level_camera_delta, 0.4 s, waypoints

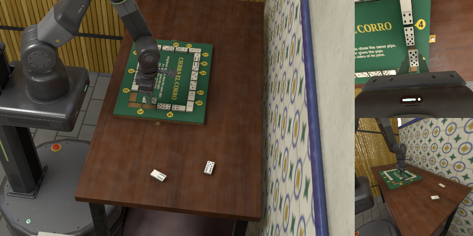R -83 1309 1247, 0 100 0, -13 0 -99, 23. Base. Camera 1373, 1 75 66, 100 -1 0

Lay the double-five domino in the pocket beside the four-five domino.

R498520507500500500492 B500500500
